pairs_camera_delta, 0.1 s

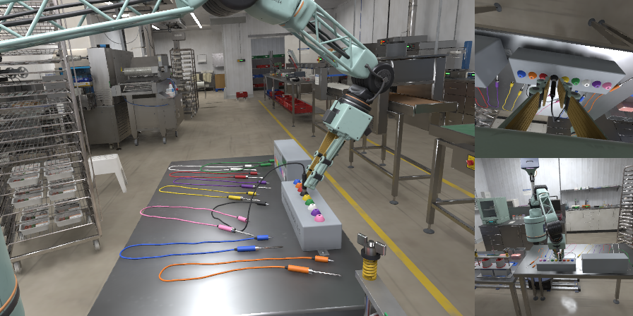R 222 64 1007, -45 86 23, 3 28 -96, 23. Base. Camera 473, -6 -96 -27

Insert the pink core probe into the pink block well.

position x=+0 y=-6 z=-2 rotation rx=+0.0 ry=+0.0 rz=-0.1 | base forward=+0 left=+0 turn_left=+0.0
